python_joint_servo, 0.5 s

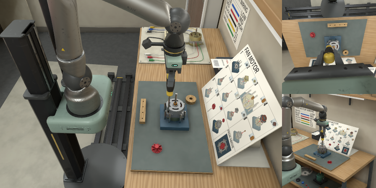R joints -47 -2 -58 113 -2 69 167, 406 -79 258, -2 0 -100, -5 100 0, 31. Torso joints 470. Base. Camera 342 -717 802, -5 72 -69, 100 5 -2
arm.servo_j([-0.824, -0.034, -1.011, 1.972, -0.037, 1.209, 2.923])
arm.gripper.move(0.031)
torso.move(0.470)
base.move(0.000, 0.000, 0.000)

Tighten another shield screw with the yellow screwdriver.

arm.servo_j([-0.826, -0.044, -1.005, 1.964, -0.052, 1.219, 2.600])
arm.gripper.move(0.022)
